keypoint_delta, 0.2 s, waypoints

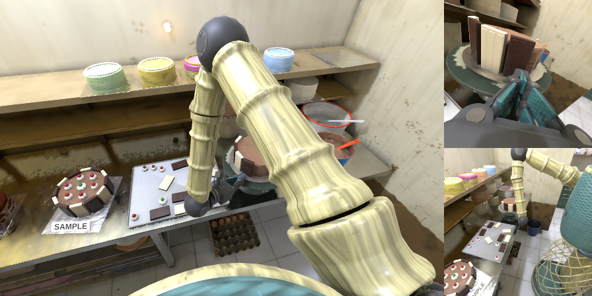R 79 649 497, 72 26 65, 67 0 -74, 0. Base. Camera 1642, 0 69 73, 100 0 0

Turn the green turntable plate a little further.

R453502546512500488510500486 B500500500
